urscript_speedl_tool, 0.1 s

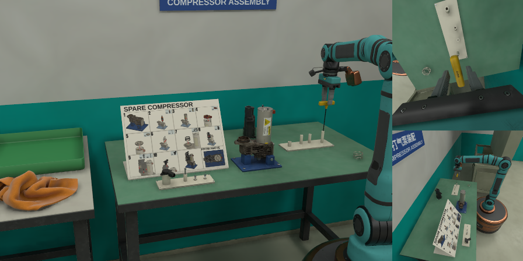R 614 484 1855, 0 100 1, -27 -1 96, 39. Camera 1444, 0 32 95, 100 0 0

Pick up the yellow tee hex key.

speedl(in_tool([-0.006, -0.002, 0.008, 0.00, 0.00, 0.00]), a=5)
rq_move(164)
